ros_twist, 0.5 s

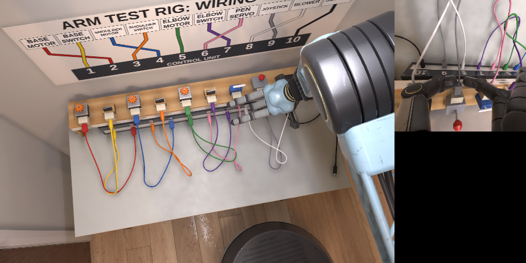R 688 7 138, 19 21 -96, -2 98 21, 11, tips 0 -18 157, 30 124 158, 0 16 160, -30 119 162. Base. Camera 362 338 1157, 28 -8 -96, -27 -96 0

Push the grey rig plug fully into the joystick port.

twist: {linear: {x: 0.000, y: 0.000, z: 0.000}, angular: {x: 0.00, y: 0.00, z: 0.00}}
gripper: {position: 0.000}
thumb: {thumb_x: 0.000, thumb_y: 0.010, thumb_z: 0.002}
index: {index_x: 0.000, index_y: 0.000, index_z: 0.000}
middle: {middle_x: 0.000, middle_y: -0.014, middle_z: 0.000}
ring: {ring_x: 0.000, ring_y: 0.000, ring_z: 0.000}
cmd_vel: {linear: {x: 0.000, y: 0.000}, angular: {z: 0.000}}
